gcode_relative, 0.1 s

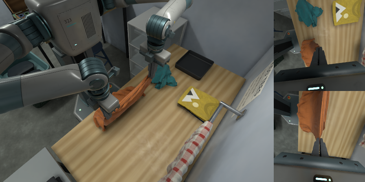R 552 -222 1050, -2 0 -100, 100 0 -2, 4. L 553 69 1051, -1 0 -100, 100 0 -1, 2. Base. Camera 825 -340 1608, -39 43 -82, 74 67 0

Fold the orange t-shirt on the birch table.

T1 G91 G1 X15.7 Y0.0 Z-15.2 A0.2 B-0.7 C0.0 S0.0
T2 G91 G1 X15.9 Y-0.1 Z-15.0 A0.0 B-1.0 C0.0 S4.5
